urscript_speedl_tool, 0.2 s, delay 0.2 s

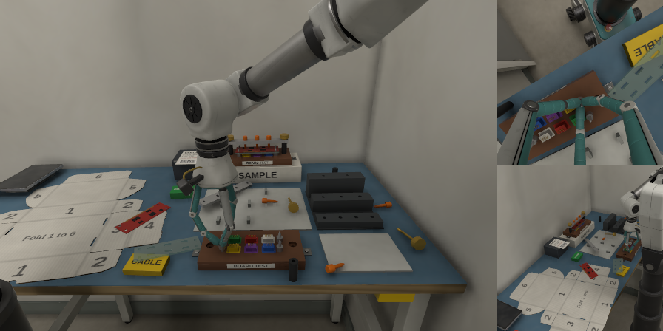R -72 388 480, 0 100 0, -48 0 88, 1, tips 0 -5 199, 7 5 199, -6 4 200. Base. Camera 435, -2 41 91, 100 4 0

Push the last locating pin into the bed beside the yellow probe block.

speedl(in_tool([0.004, 0.000, 0.028, 0.00, 0.00, 0.00]), a=5)
rq_move(241)
set_thumb([0.000, 0.000, 0.000])
set_index([0.000, 0.000, 0.000])
set_middle([0.000, 0.000, 0.000])
set_base([0.000, 0.000, 0.00])
